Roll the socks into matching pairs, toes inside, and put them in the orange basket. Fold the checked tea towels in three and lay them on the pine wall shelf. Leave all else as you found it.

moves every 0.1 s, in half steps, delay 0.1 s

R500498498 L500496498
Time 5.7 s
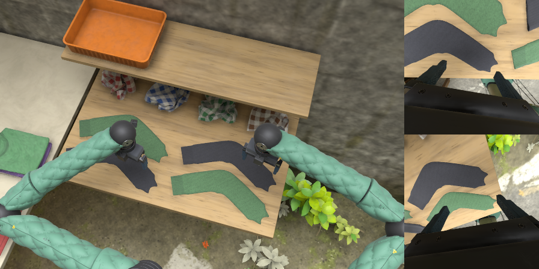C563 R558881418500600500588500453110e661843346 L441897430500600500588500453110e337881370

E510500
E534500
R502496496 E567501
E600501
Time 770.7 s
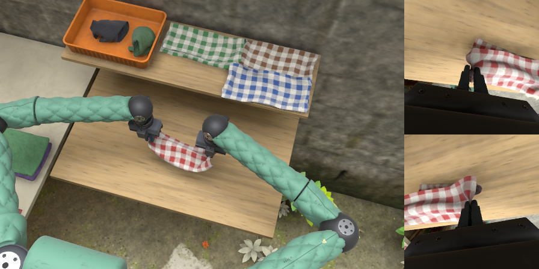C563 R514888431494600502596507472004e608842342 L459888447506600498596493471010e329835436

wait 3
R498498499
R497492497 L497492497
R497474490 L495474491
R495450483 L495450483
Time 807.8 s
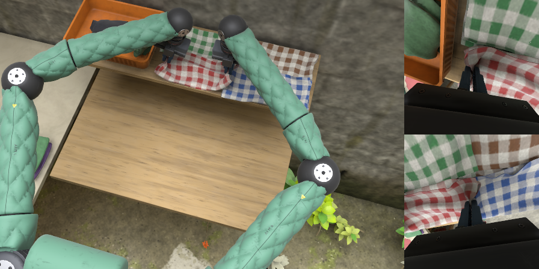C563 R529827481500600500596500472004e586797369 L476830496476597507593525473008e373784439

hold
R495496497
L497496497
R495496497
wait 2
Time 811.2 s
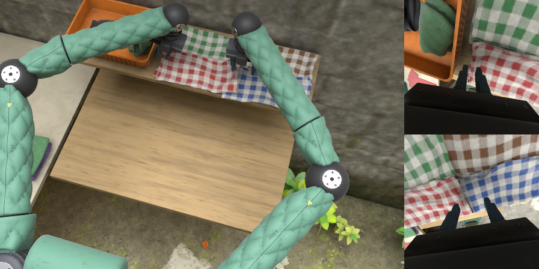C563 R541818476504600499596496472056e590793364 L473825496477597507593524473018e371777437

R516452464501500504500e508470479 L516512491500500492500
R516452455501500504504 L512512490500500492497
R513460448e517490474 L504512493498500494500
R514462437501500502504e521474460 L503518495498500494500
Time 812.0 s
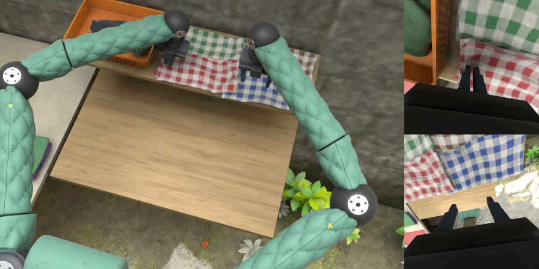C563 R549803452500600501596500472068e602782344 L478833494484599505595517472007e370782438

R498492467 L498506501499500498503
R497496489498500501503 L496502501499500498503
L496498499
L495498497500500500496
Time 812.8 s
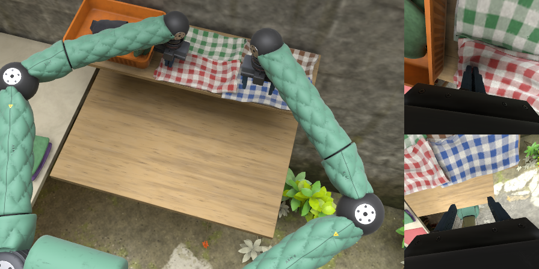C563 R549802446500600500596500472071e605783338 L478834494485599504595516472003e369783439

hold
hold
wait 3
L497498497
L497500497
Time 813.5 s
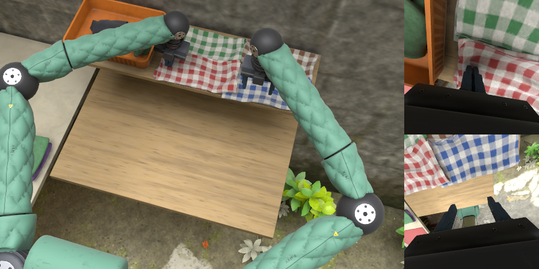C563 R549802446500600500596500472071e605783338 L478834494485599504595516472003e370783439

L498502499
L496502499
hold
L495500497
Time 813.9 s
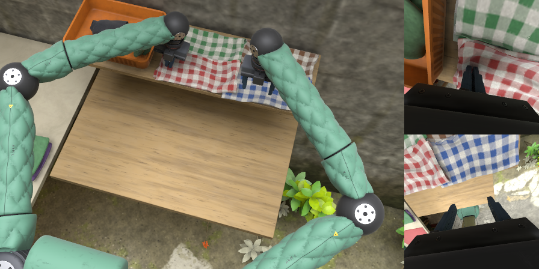C563 R549802447500600500596500472071e605783338 L478835494485599504595516472003e369784439

hold
L496500499
L492500502
L489500504
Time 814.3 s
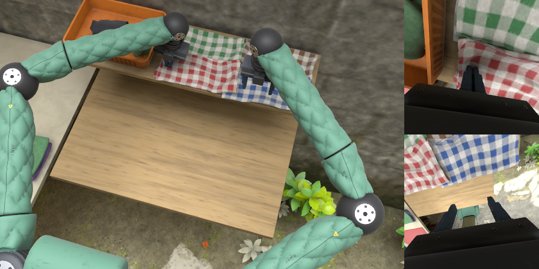C563 R549802446500600500596500472071e605783338 L477835494485599504595516472003e369784439

L485500505500500500497
L486500502
L486500502
L488498502500500500506
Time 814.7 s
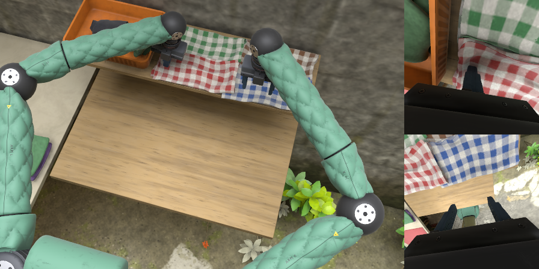C563 R549802446500600500596500472071e605783338 L475836495485599504595516472000e368784439

L487498504
L489498504
L489498504
L487498504
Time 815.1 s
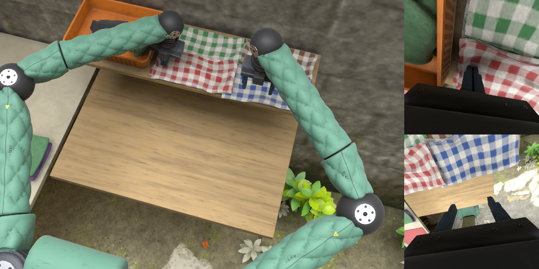C563 R549802446500600500596500472071e605783338 L473836496485599504595516472001e366785439

L487498504
L488498502
hold
hold
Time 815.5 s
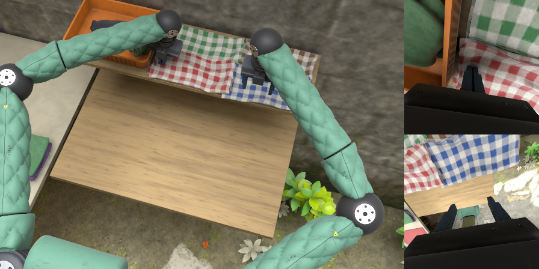C563 R549802446500600500596500472071e605783338 L471836497485599504595516472001e365785439

hold
L499492498
R496496495 L499484498
R497498490 L501470498
R495498485 L503460495501500498507
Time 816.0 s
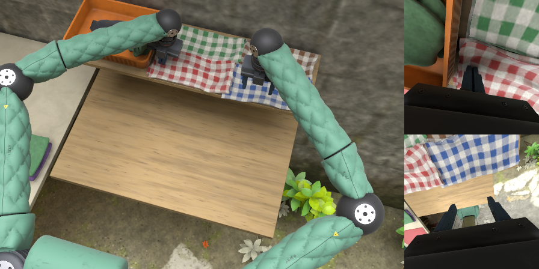C563 R549802446500600500596500472071e605783338 L472835497485599504595516472002e365784439

R497496482 L504450493
R495496478500502500503 L502444493499500498510
R495498476 L501436489499500496500e522482495
R494500473500500500504 L500434485498500494506e517478493
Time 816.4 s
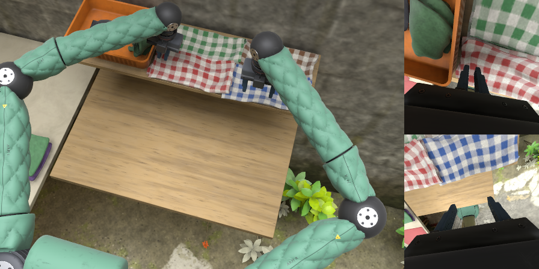C563 R549802443500600500596500472071e607783336 L473825497486599504595515472013e366781438

R493498471 L496436480498500494500
R493498469 L493438477498500494514
R492498467e504500493 L483446463498500492500
R491500465500500500503e505502490 L470452451497500490515
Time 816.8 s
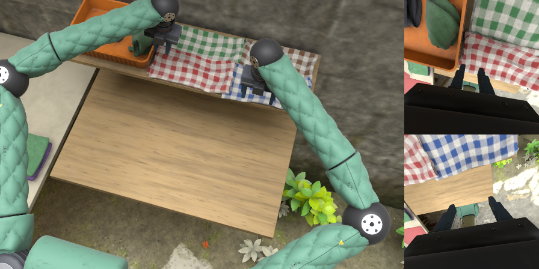C563 R549802438500600500596500472075e609784332 L473814494489599504595511472029e365775436

R493498462 L450458434497500490500
R493498462 L439464418497500490513e428500489
R493500464 L434472415497500490500e423502486
R493502464 L434482420496500493505e426508485
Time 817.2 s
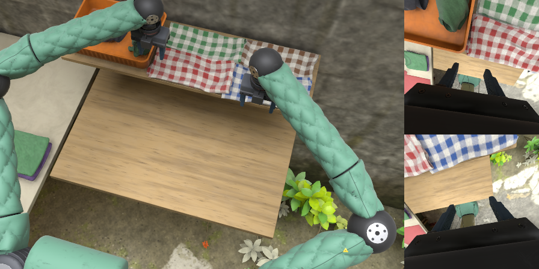C563 R548803430500600500596500472078e611784327 L464804480496600502596504472061e350773433

R494502466 L435492426496500495500e433514485
R493500471500500500503 L440498433498500499505e442514487
R494500473 L441500438e446514487
R494500473 L440502441498500501506e447512485
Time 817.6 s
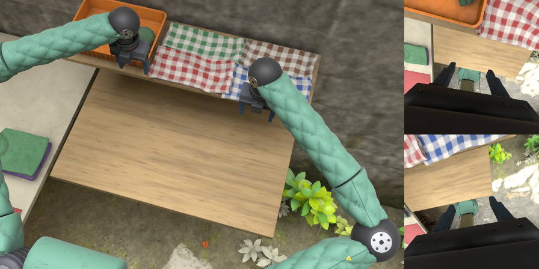C563 R547804424500600500596500472078e613786322 L453802466500600501596500472071e333774428

R492500473 L441504443e447514483
R492498475 L442506447500500500503e449516484
R494498481 L451508456e459516488
R493498485 L463506469
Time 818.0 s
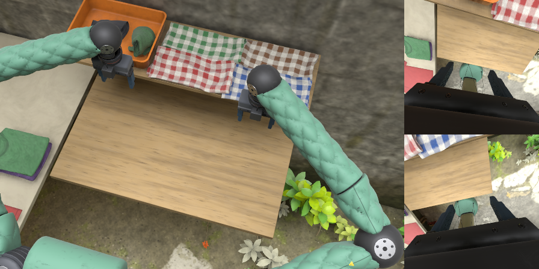C563 R546804418500600501596500472081e615786319 L440803453500600501596500472080e319775423

L480504483
L494500494498500501500
hold
hold
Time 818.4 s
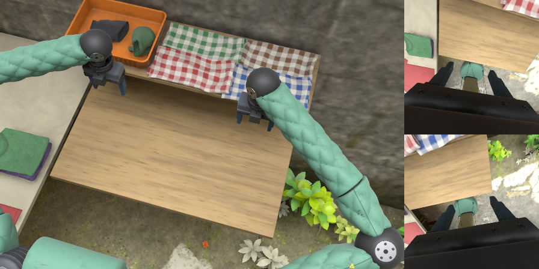C563 R545804417500600500596500471081e615786318 L435805449500600501596500472080e315777421

hold
hold
hold
hold
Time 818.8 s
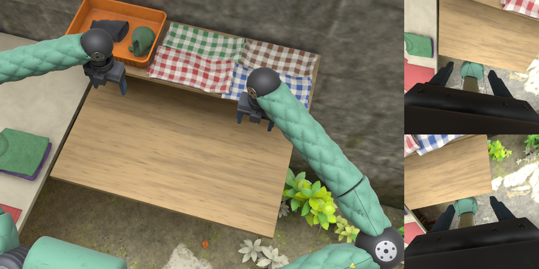C563 R546804417500600500596500472081e615786318 L435805449500600500596500472080e315777421

hold
hold
hold
hold
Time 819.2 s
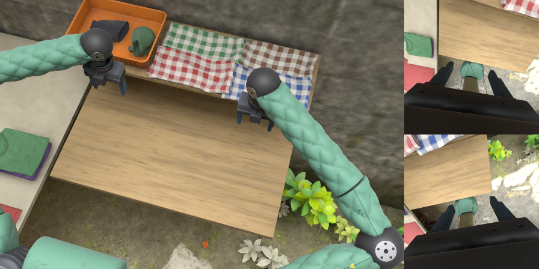C563 R546804417500600500596500471081e615786318 L435805449500600500596500472080e315777421

hold
hold
hold
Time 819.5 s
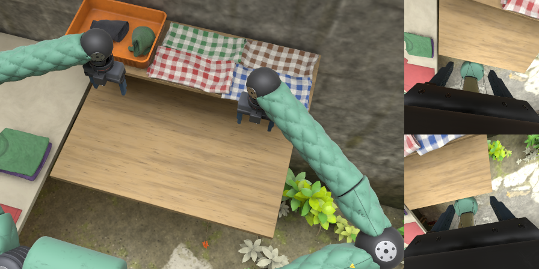C563 R546804417500600500596500471081e615786318 L435805449500600500596500472080e315777421

hold
hold
hold
hold
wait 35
done
